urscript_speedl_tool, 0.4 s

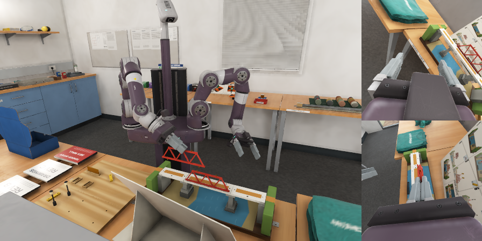R -6 397 758, 74 56 -37, -45 0 -89, 5. L 322 544 952, 12 41 -90, -89 -36 -28, 94. Base. Camera 651, -1 35 94, 100 3 0

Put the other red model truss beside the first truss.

speedl(in_tool([0.016, -0.123, 0.190, 0.00, 0.00, 0.00]), a=5) # right
rq_move(255) # right
speedl(in_tool([0.000, 0.000, 0.000, 0.00, 0.00, 0.00]), a=5) # left
rq_move(0) # left
set_base([0.000, 0.000, 0.000])
